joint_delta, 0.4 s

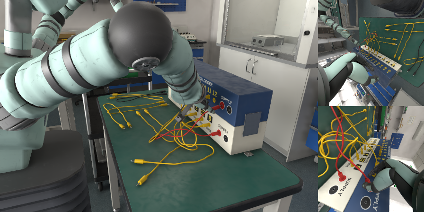R joints 127 67 -125 112 5 -15 60, 609 -132 150, 75 -4 -66, 12 99 7, 12, tips 13 22 104, 13 56 105, 5 36 62. L joints 144 103 -91 102 151 -100 -45, 463 349 402, 64 28 -71, 0 93 37, 8, tips 12 -25 104, 13 -54 105, 6 -37 63. Torso joints 177. Base. Camera 218 -733 458, 31 87 -39, 94 -34 -1

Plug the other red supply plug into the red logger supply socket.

R452519544525468441502499t500499501i500501500m500500500 L500500500500500500500501t500501500i500500500m500500499
